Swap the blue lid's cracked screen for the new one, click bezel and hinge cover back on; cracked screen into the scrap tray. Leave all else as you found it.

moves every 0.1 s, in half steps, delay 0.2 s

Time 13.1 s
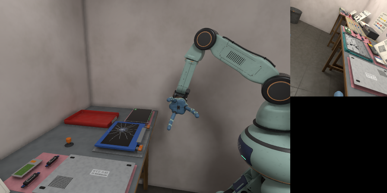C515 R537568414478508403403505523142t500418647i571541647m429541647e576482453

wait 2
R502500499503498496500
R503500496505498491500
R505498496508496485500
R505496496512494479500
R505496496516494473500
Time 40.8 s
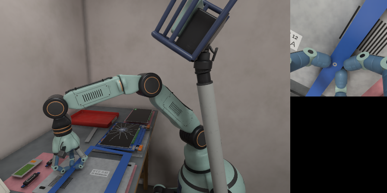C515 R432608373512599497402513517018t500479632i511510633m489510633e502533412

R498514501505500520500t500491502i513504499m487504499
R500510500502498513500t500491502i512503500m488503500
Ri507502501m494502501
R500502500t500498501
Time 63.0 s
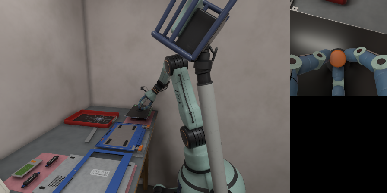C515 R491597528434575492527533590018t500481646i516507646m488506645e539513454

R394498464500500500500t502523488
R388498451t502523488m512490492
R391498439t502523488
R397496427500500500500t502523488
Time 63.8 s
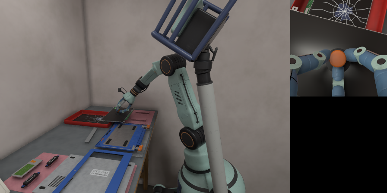C515 R451597507435575492527534590018t500481646i516507646m488506645e534513446

R440498393t502523488
R450498389t502523488i477479482
R477498396t502523488
R505500409t502523488
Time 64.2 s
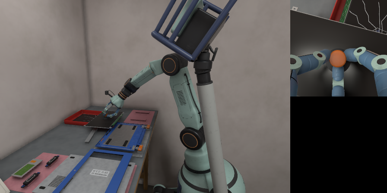C515 R435597485435575491527534590018t500481646i516507646m488506645e535512439

R528502423t502523488
R537504429t502523488
R550504438t502523488
R565506449t502523488
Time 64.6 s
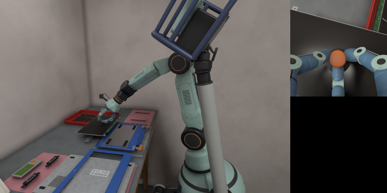C515 R434597465434575491527534590018t500481646i516507646m488506645e543509433

R587506454t502523488
R611506454t502523488
R611506458t502523488
R595506468t502523488
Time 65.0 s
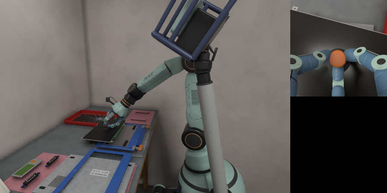C515 R449599453434575491527534590018t500481646i516507646m488506645e558507426

R558504482t502523488
R522502494t502523488
Rt502523488
R500500500t502523488m511490492
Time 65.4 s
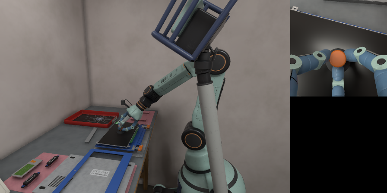C515 R468600446434574491527534590018t500481646i516507646m488506645e576508417

Rt502523488
Rt502523488
R502502499499502498500t502523488
R502504499501502497500t502523488
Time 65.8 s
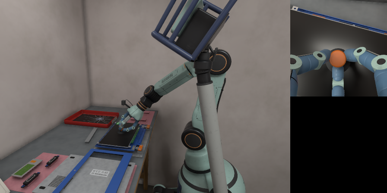C515 R469600446434575491527534590018t500481646i516507646m488506645e576508417

R502506499t502523488
R501506502t502523488
R500508500t502523488
R500506500t502523488
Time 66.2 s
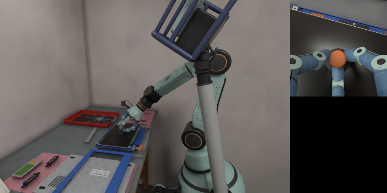C515 R469601446435576492528534590018t500481646i516508646m487506645e576508417

Rt502523487
Rt502523488
R500502500t502523488
Rt502523488
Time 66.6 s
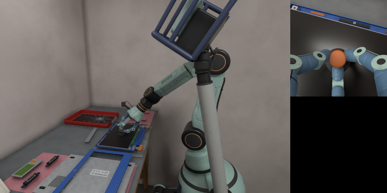C515 R469602446435576492528534590018t500481646i516507646m488506645e575508418

R502502499501500497500t502523488m511491493
R501500497511500495500t502523488
R500498496520500495500t502523488i478479483
R502498495522502496500t502523488
R500498496524502495500t502523488
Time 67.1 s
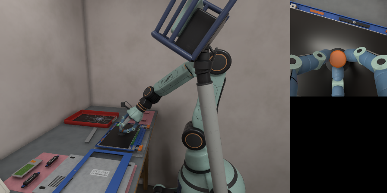C515 R469602446437577496529528591018t500481646i516508646m488506645e577508419

R500498496523500493500t502523488
R498498496522500494500t502523488i478478482m512491492
R498498496521500497500t502523488
R497490499513500500500t502522488
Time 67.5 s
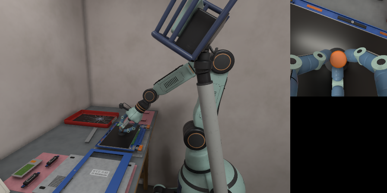C515 R469601444439579509530512595018t500481646i516508646m487506646e582508425

R499480503501502502500t502523488
R503472505489502501500t502523488
R503468505481500502500t502523488
R499474503482498504500t502523488
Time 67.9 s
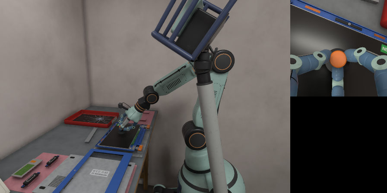C515 R469598444439579513530508595018t500481646i516508646m487506646e583508429

R496486502t502522488
Rt502522488
Rt502523488
Rt502523488
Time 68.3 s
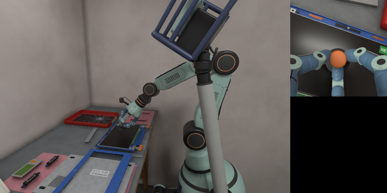C515 R469594445438578505530517594018t500481646i516508646m487506646e585509423

R502510499494500501500t502523488
R503524501482498504500t502522488
R502532504477498508500t502522488
R500530504482500509500t502522488
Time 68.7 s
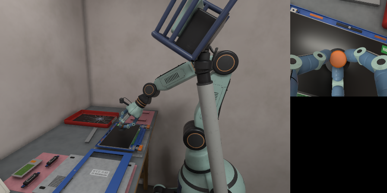C515 R469595445438578503529520593018t500481646i516508646m487506646e585509422

R500526504487500506500t502523488i477478481
R499522503493500503500t502522488m512492492
R499516503t502522488
R500510500t502523488i478479482m512492493
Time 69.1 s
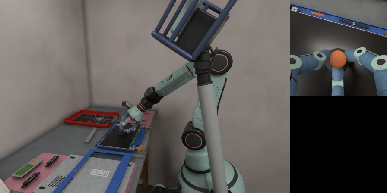C515 R469602446434575493528533590018t500481646i516508646m487506645e577508418

Rt502523488
R500508500t502523488m511493494
Rt502523488
Rt502523488
R500502500t502523488
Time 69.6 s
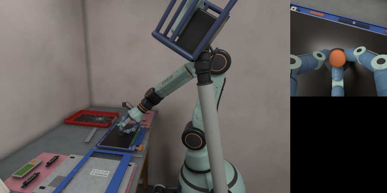C515 R469602446433574493528534590018t500480646i516507646m488505645e576508418

R500496500t502523488
R500492500t502523488
R500486500t502523488m512492493
R500486500t502523488
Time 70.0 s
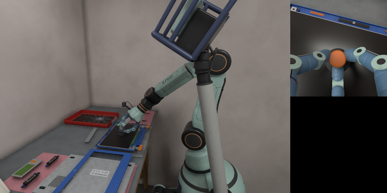C515 R469602446434575493528533590018t500480646i516507646m487506645e576508417

R501490502t502523488
R502496508t502523488
R502500513500498500500t502523488
R500500509t502523488
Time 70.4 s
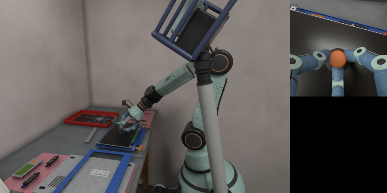C515 R469600446434575493528533590018t500481646i516507646m487506645e578508417

Rt502523488
Rt502523488
Rt502523488
Rt502523488
R498502501500500496500t502523488
R498504501499502494500t502523488
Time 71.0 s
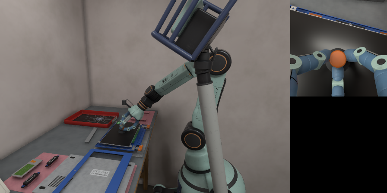C515 R469600448434575492527533590018t500481646i516508646m487506645e576508416

R498506501t502523488
R500508500t502523488
R502508499t502523488
R502508499t502523488
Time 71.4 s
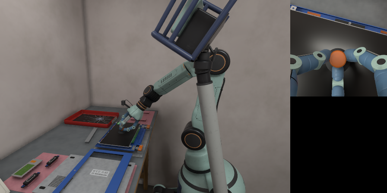C515 R469601448436576493529533590018t500481646i516508646m487506645e575508417

Rt502523488
Rt502523488
Rt502523488
Rt502523488
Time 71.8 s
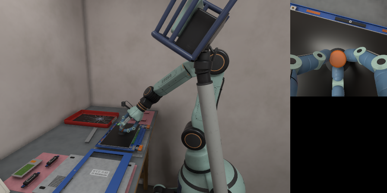C515 R469602448436576493529533590018t500481646i516507646m488506645e574508417

R500502500502500499500t502523488
R501500497510500498500t502523488
R502500495519500493500t502523488
R502498495523500493500t502523488
R502500495524500495500t502523488
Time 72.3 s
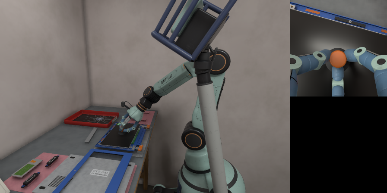C515 R469602448437577497529528591018t500481646i516508646m488506645e576508418

R502500495524500495500t502523488
R500500496522500494500t502523488
R498498496522500496500t502523488
R497490499t502523488
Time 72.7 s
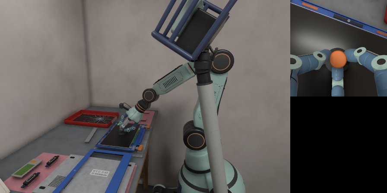C515 R469601446439579509530511595018t500481646i516508646m487506646e581508424

R499480503500500500500t502523488
R503472505487500502500t502523488
R503466505479500503500t502523488
R499474503482500504500t502523488
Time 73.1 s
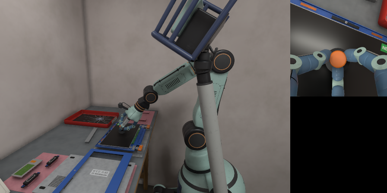C515 R469599446440579513530506595018t500481646i516508646m487506646e583508428

R496488500t502523488
Rt502523488
Rt502523488
Rt502523488
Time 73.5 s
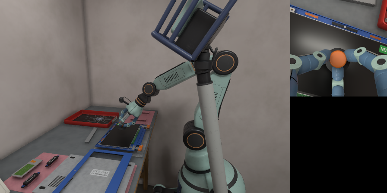C515 R469594447439579506530516594018t500481646i516508646m487506646e584509422

R487500495t502523488
R464498490t502523488
R434498483498500501500t502523488
R405498472495502503500t502523488
R386502465491506504500t502523488
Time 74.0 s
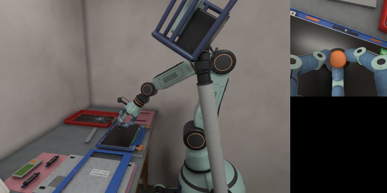C515 R465594446439579506530516594018t500481646i516508646m487506646e581508424

R378506463490506507500t502523488
R376506462490506507500t502523488
R376506462488506508500t502523488
R383510463488506508500t502523488
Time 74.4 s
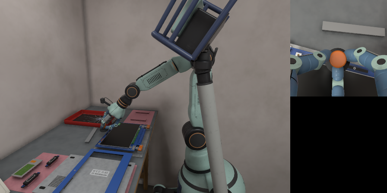C515 R442594439437578504532522592018t500481646i516508646m487506646e560507432

R388514465489506505500t502523488
R404524470491504504500t502523488
R425536478494504505500t502523488
R451542486t502523488m513492492
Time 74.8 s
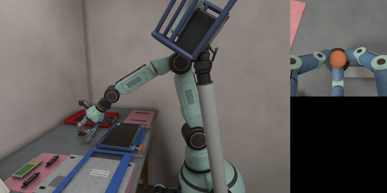C515 R417597430435576500536530588018t500481646i516508646m487506646e536511433

R470542492t502523488
R482538495t502522488
R492532497t502522488
R499520498t502522488
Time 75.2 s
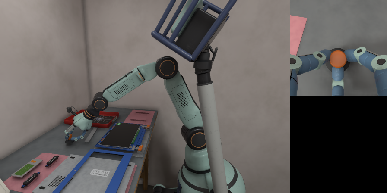C515 R405605426434575499537533587018t500481646i516508646m488506646e523516432

R500508500t502523488
Rt502523488
Rt502523489m512492493
Rt502522489i477482483m511493493
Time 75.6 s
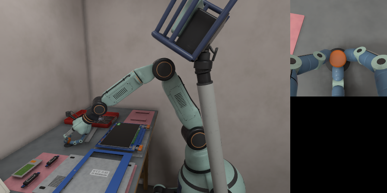C515 R403609426433575499536533587018t500481646i516507646m488506645e520518432

Rt501511495i489490493m506496497
Rt500500499i500500501m500501500
Rt500498500i502501500m498501500
Rt500496500i503502500m496502500
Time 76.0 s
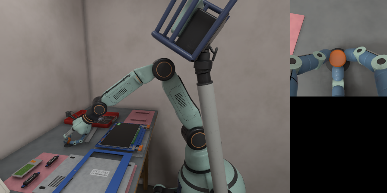C515 R403609426433575499536533587018t500480646i517507646m488506645e520518432

Rt500493500i506505499m489507501
Rt500492500i507506500
Rt500497500i504504500m490507502
Rm490507502
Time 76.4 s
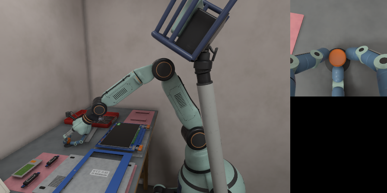C515 R403610426433575499536533587026t500475646i520509646m485507645e520518432

R507494501m490507502
R521480501m490507503
R531466501m492505502
R538456500m500500501
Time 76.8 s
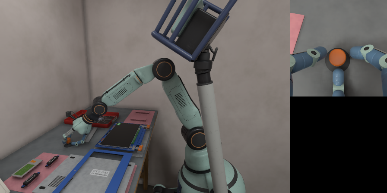C515 R404609426433575499536533587038t500472646i524513646m478513645e521517432

R544448499m504498500
R548442499m505497499
R547446500
R536458501
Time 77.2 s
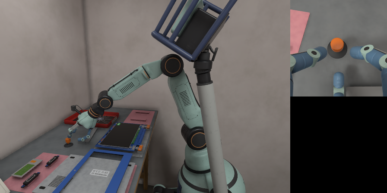C515 R412600426433574499536533587042t500472646i524513646m473516647e531513432

R522474500
R509488500
hold
hold
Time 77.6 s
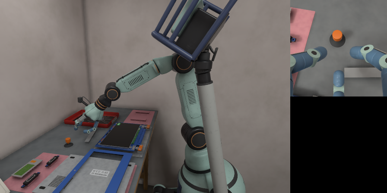C515 R420591426433574499536533587040t500472646i524513646m476514646e542509433

hold
Rt500495502i505503502m495502502
Rt500472504i524514504m476514504
Rt500443497i550529497m450529497
Rt500433485i561536484m438535484
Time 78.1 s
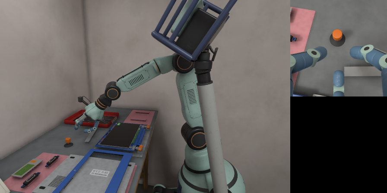C515 R420590426433575499536533587041t500472647i525514647m476514647e542509433

Rt500447479i551530478m449529478
Rt500470481
Rt500488490
Rt500492493
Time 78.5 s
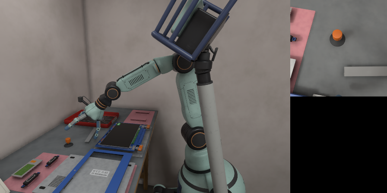C515 R420590426433575499536533587142t500404638i583548639m417548639e542509433

hold
R504500494505496496500t500522516i490494507m510495507
R508502480513484490500t500512510i488493508m511494508
R515502462522470481500t500511508m510494507
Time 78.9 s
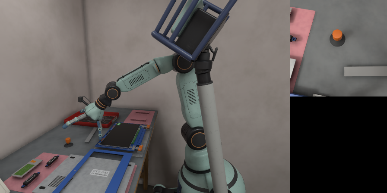C515 R420590426433575499536533587142t500391628i596555629m405555629e542509433

R524504444534456473500t500512507i493496505m508495506
R532506432538446469500t500513508i488493509m511494508
R534506426536440469500m511494508
R533506425535436470500t500507502i488493507m511494507
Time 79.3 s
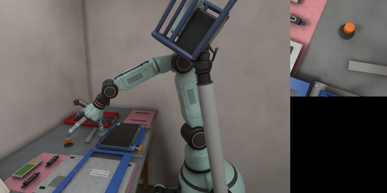C515 R424591418444583500520514597142t500407640i584548637m416548637e540510433

R535508424531434472500t500500499i494497503m505497503
R535508424527432472500t500499499i495497501m504497502
R535508424522430472500m503498501
R535508424518430472500t500501501
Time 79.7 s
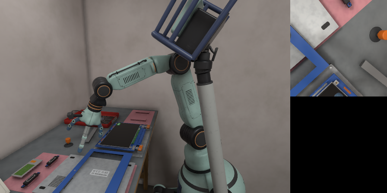C515 R432593402462593502474487596142t500419647i571541646m427542645e535511430

R535510424513430472500i497498502m504498502
R533512425510428473500t500503500i500500501m501499500
R533518425507426472500t500502500
R530520433503434474500
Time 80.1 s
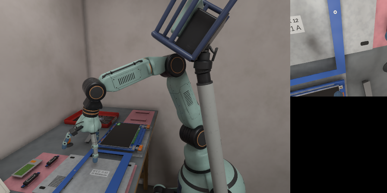C515 R441595386481598501427485566142t500418647i568539646m430540646e528514425

R522518448501448479500
R514512469498468487500
R508506485499486494500
hold
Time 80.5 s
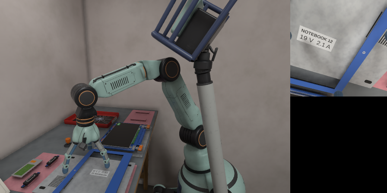C515 R447599372498600501403498523142t500420646i569539647m431539646e520518418

hold
hold
R501524502498500501500
R501546502
